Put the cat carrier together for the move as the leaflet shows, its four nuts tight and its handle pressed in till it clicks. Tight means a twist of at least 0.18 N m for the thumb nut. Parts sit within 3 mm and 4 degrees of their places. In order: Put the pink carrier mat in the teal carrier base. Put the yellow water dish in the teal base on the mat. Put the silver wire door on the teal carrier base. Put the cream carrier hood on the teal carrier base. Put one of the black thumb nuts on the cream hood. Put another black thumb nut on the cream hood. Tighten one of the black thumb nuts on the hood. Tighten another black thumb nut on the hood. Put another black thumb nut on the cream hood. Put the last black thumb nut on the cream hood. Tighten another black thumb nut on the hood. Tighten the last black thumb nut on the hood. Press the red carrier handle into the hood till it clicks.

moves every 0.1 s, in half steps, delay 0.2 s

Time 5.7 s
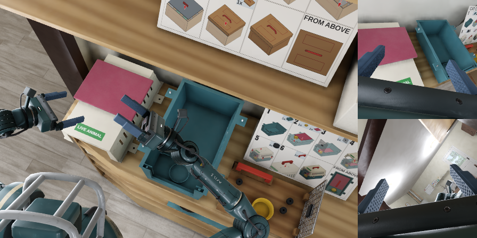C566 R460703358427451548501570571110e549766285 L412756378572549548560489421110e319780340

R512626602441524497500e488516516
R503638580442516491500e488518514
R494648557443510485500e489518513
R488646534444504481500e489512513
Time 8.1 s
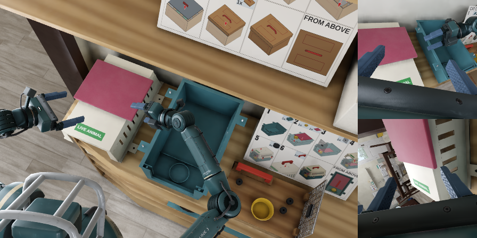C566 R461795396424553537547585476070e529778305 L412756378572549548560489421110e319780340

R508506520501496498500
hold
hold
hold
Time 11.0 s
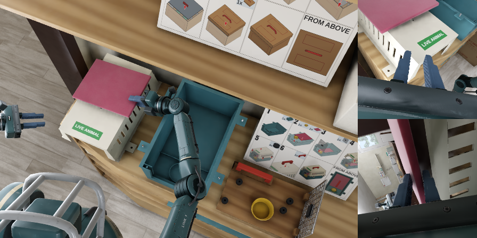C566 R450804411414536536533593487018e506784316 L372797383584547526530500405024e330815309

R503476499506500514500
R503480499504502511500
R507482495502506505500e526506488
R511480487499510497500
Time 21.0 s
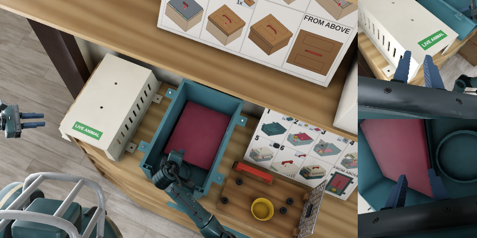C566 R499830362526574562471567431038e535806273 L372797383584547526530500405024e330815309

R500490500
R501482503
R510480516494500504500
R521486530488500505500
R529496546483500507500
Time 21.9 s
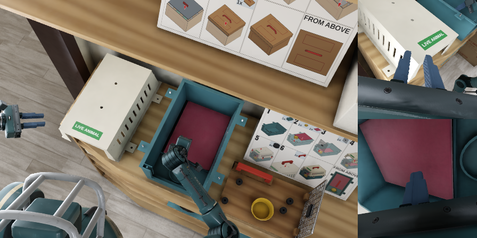C566 R506827374520585548467553421000e533800285 L372797383584547526530500405024e330815309

R534506553479500510500
R534508548482500509500
R529512541484500505500
R517520524
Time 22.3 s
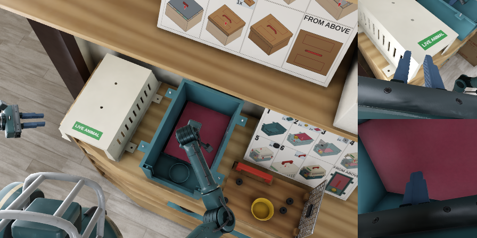C566 R514829386514593534464537414000e529794296 L372797383584547526530500405024e330815309

R505526507497500501500
R501526498
R500520500
R500510500
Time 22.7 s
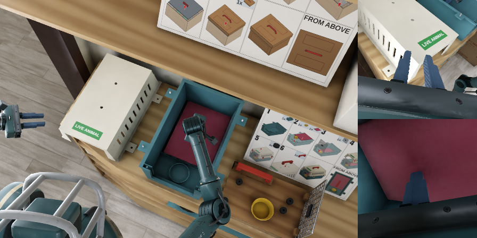C566 R516834389512595530464532413000e526793299 L372797383584547526530500405024e330815309

hold
hold
hold
R500502500
R500504500
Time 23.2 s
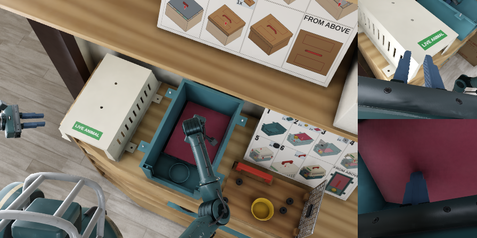C566 R516835389513595530464532413000e526794299 L372797383584547526530500405024e330815309

R500508500
R500508500
R500506500
R500506500
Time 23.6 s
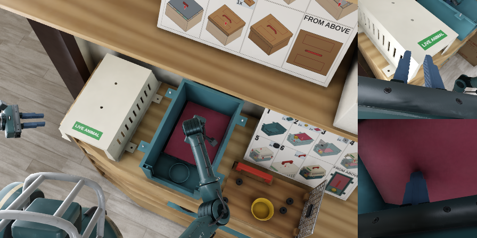C566 R516836389513595530464532413000e526794299 L372797383584547526530500405024e330815309

R500508500
R500508500
R500500500
hold
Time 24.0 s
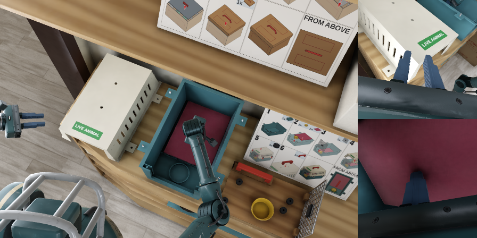C566 R516837389513594530464533413000e525794299 L372797383584547526530500405024e330815309

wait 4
R500502500500502500500
R500504500
R499506502
R498506504
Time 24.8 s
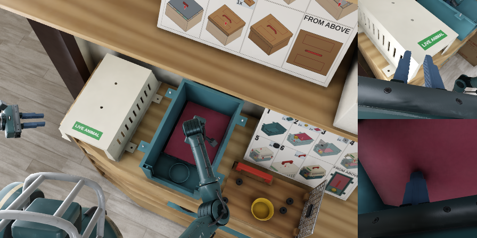C566 R516837389513595530463533413000e525794299 L372797383584547526530500405024e330815309

R500510504
R500512504
R499506502
R497500501
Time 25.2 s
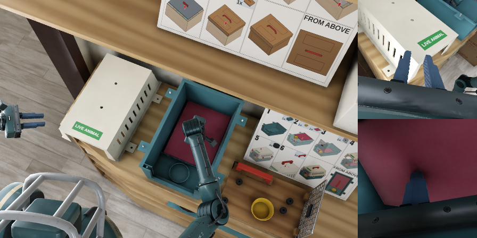C566 R516838389513595530463532413000e525795299 L372797383584547526530500405024e330815309

R496502503
R496502503
R496502503
hold
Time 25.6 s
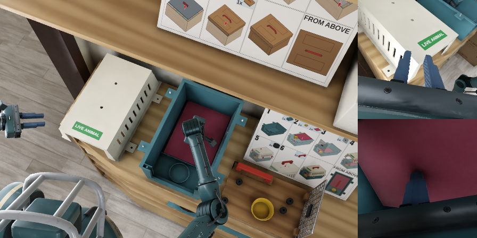C566 R515839390513595530463533413000e524795299 L372797383584547526530500405024e330815309

hold
R499500502
R499494502
R499486502
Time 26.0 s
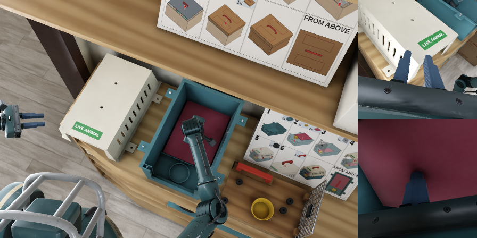C566 R515839390513595530463532413000e524795300 L372797383584547526530500405024e330815309

R500480500
R501480498
R502486501
R502496501
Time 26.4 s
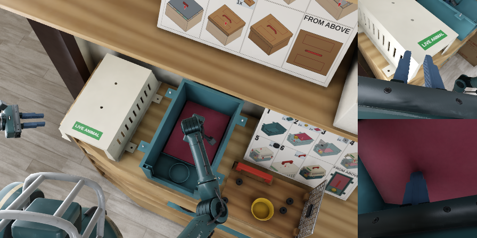C566 R515835390513595530463533413000e525793300 L372797383584547526530500405024e330815309

hold
hold
R503476504510496494540
R508446506521490486540
R513414511530484475540
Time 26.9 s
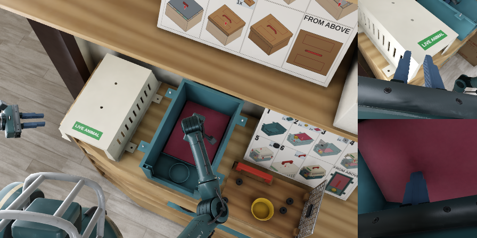C566 R515834390513594531464533413000e526793299 L372797383584547526530500405024e330815309

R515392514538480468540
R517388511538480468540
R520398496533480470540
R527426464518484473540
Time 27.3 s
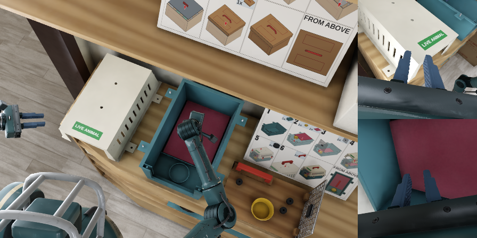C566 R518814392525580555484560421031e534790294 L372797383584547526530500405024e330815309

R535458430498488477540
R542482402485492481540
R545496386477494484539
R547500378472496484500
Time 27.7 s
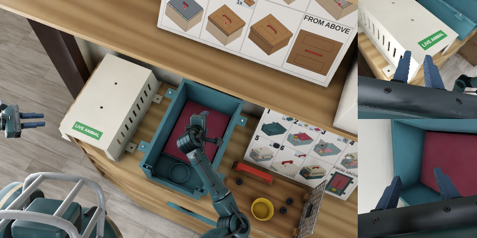C566 R524800382533569565505567426067e544786282 L372797383584547526530500405024e330815309

R547500378470498483500
R550502377470498483500
R551504380472496484500
R555510384472496484500
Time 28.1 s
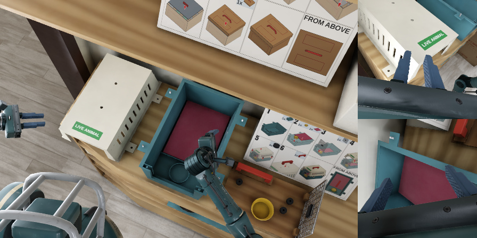C566 R535799356541575552515551415102e553780264 L372797383584547526530500405024e330815309

R561518394470496483500
R572530404470498485500
R579540412472498484500
R585548424472496484500
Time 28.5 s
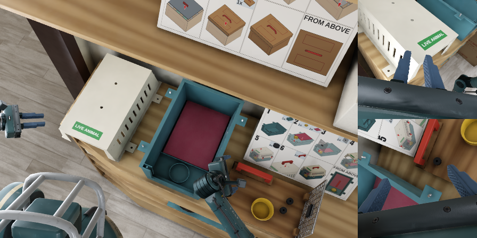C566 R548802332549578538523530408102e557771244 L372797383584547526530500405024e330815309

R587554432472496484500
R580558442476496486500
R564562452481498488500
R537554471490500493500
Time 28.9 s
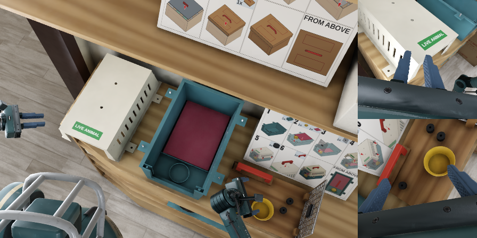C566 R566814316558578523528508404102e556764230 L372797383584547526530500405024e330815309

R512542490
R500524500500500500500
hold
hold
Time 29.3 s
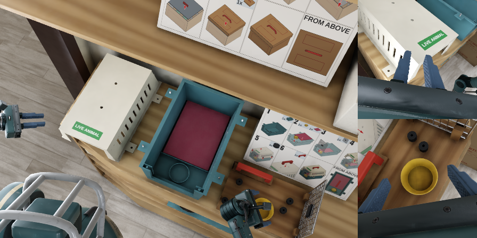C566 R573824311561577519529500404102e556765229 L372797383584547526530500405024e330815309

hold
R507520504
R516542508
R521552508
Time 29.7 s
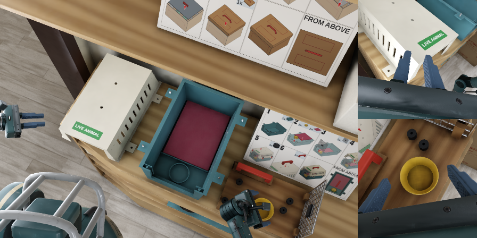C566 R574826311561577519529500404102e556765229 L372797383584547526530500405024e330815309

R517546506
R510528503
hold
hold
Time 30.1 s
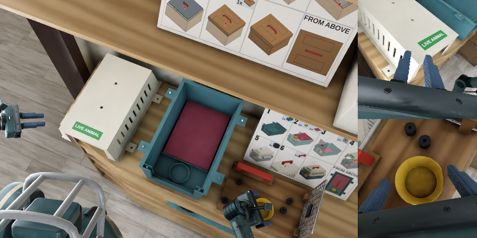C566 R577836312561577519529500404102e556769231 L372797383584547526530500405024e330815309

R500500500
R500500500500500500477
hold
hold
hold
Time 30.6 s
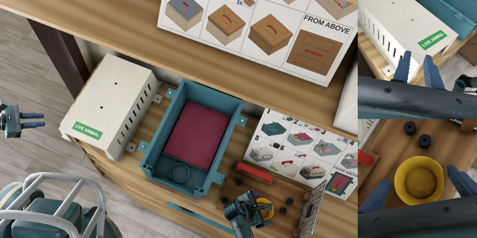C566 R577836312561577519529500404093e556769231 L372797383584547526530500405024e330815309

hold
hold
R500496500
R500480500500500500497
R499460502500498500500
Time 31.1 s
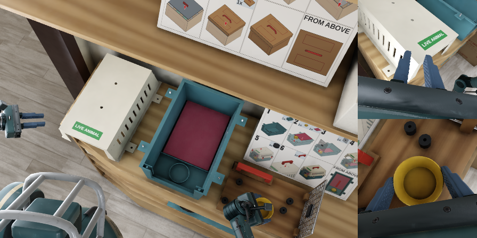C566 R577835312561577519529500404081e556769231 L372797383584547526530500405024e330815309

R490438506500494500500
R476420513500490500500
R450412524500478500500
R426412537500468500500
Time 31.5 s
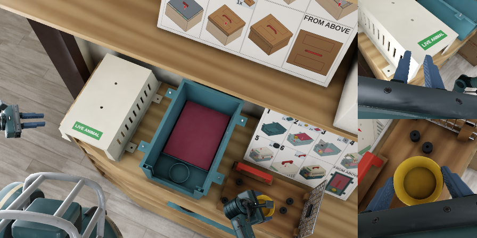C566 R575823314560577521533500406081e556765229 L372797383584547526530500405024e330815309

R416418543500464500500
R410424547499460502500
R404442550499460502500e507510548
R395460555500460500500e506520568
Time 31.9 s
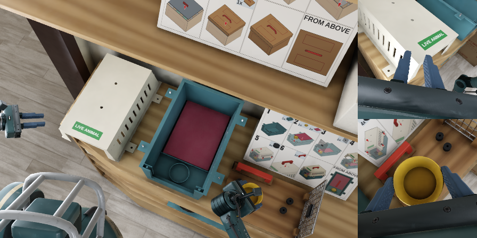C566 R557804322552577537557500418081e557764232 L372797383584547526530500405024e330815309

R389480561500460500500e502536581
R386496564502460501500
R381514559502460501500
R384526549499462502500
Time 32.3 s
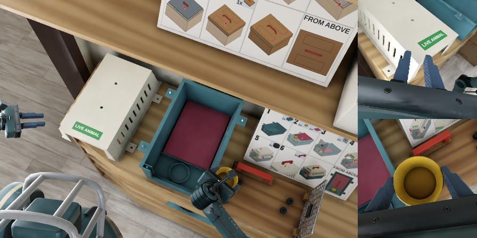C566 R532798335539577551579500439081e557771249 L372797383584547526530500405024e330815309

R406528536499468502500
R434526525502478501500
R465516512502488501500
hold
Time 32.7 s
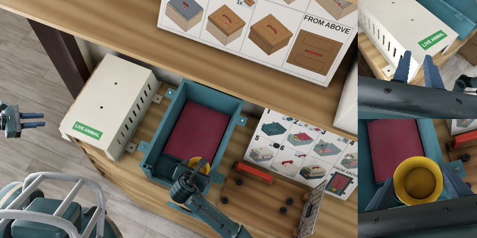C566 R512804344526577559591500459081e554779264 L372797383584547526530500405024e330815309

hold
hold
hold
R484510505
R466522514
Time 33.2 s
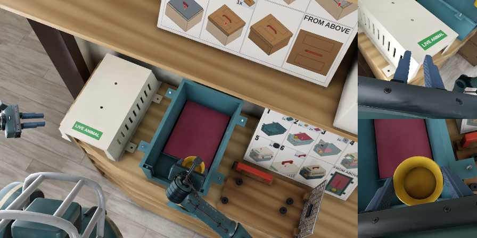C566 R510804344525577559592500461081e553780264 L372797383584547526530500405024e330815309

R452536521
R446546522
R458558517
R479566507
